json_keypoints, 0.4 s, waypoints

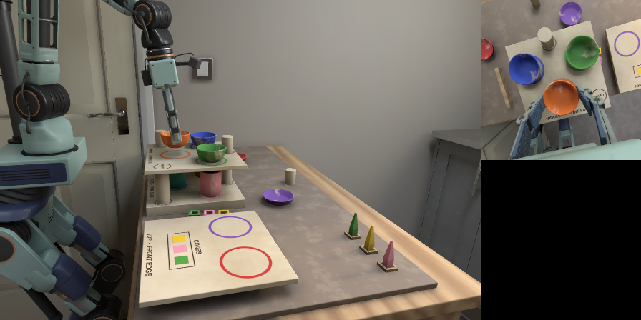R 383 -223 185, 15 0 -99, -4 -100 0, 73. Base. Camera 317 -1043 366, 27 91 -30, 96 -28 2
{"arm": {"points": [365.6, -222.2, 303.3, 384.9, -176.1, 184.6, 381.4, -269.4, 184.5]}, "base": [0.0, 0.0, 0.000]}

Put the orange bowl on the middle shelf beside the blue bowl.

{"arm": {"points": [364.3, -222.5, 293.6, 382.7, -177.9, 174.7, 379.2, -268.8, 174.8]}, "base": [0.6, -0.4, 0.001]}
